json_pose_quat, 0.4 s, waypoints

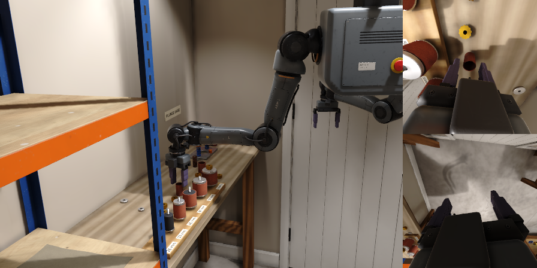R 535 8 180, 0 0 -100, 0 -100 0, 94. L 102 687 58, 0 0 -100, 47 89 0, 47. Base. Camera -1302 432 668, 96 10 -27, 10 -99 -4
{"right": {"position": [0.535, 0.008, 0.180], "rotation": [0.000, -1.000, 0.000, 0.000], "gripper": 0.094}, "left": {"position": [0.102, 0.687, 0.058], "rotation": [0.000, -0.240, -0.971, 0.001], "gripper": 0.047}, "base": [0.000, 0.000, 0.000]}

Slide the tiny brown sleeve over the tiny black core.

{"left": {"position": [0.101, 0.686, 0.025], "rotation": [0.001, -0.240, -0.971, 0.000]}}
